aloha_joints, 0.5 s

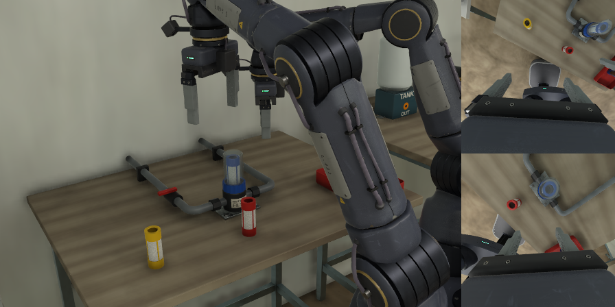R joints -47 35 -44 73 4 82 153, 503 -120 239, 0 0 -100, 57 -82 0, 72. L joints -24 22 4 62 -20 105 24, 451 138 367, 0 0 -100, 0 -100 0, 110. Torso joints 466. Base. Camera -128 861 663, 55 -74 -39, -81 -59 -4
[-0.420, 0.380, 0.071, 1.077, -0.347, 1.839, 0.421, 1.00, -0.817, 0.619, -0.761, 1.280, 0.064, 1.439, 2.674, 0.66, 0.466, 0.000, 0.000, 0.000]

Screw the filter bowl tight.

done
